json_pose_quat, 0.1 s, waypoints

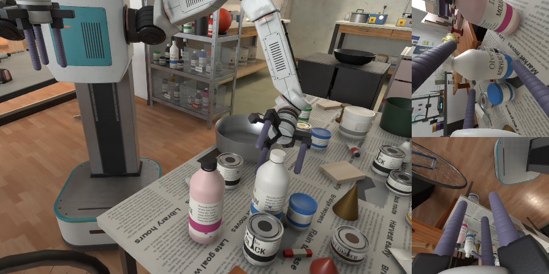R 433 11 990, 0 0 -100, -82 -57 0, 50. L 601 566 787, 79 -49 -38, -54 -25 -80, 116. Camera 1130 317 1157, -87 12 -48, 12 99 5
{"right": {"position": [0.433, 0.011, 0.990], "rotation": [0.001, 0.887, -0.461, 0.001], "gripper": 0.050}, "left": {"position": [0.601, 0.566, 0.787], "rotation": [0.136, -0.576, 0.597, -0.542], "gripper": 0.116}}

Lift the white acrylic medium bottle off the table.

{"left": {"position": [0.609, 0.562, 0.778]}}
